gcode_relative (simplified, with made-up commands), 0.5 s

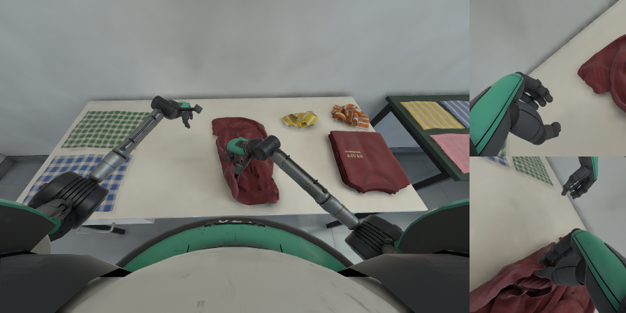R 411 4 944, 7 7 -100, 68 72 10, 0, tips 15 42 125, 22 55 127, 2 50 126, -13 47 122, -27 49 109. L 603 213 971, 9 0 -100, -100 0 -9, 36, tips 15 -21 124, 21 -72 125, 4 -73 125, -12 -73 122, -27 -75 109. Base. Head 0 57. Camera 70 0 1500, 54 0 -84, 0 -100 0

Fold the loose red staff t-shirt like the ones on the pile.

T1 G91 G1 X1.3 Y-1.7 Z0.9 A0.1 B0.0 C-0.6 S0.3
T2 G91 G1 X0.0 Y0.0 Z0.0 A0.0 B0.0 C0.0 S36.3
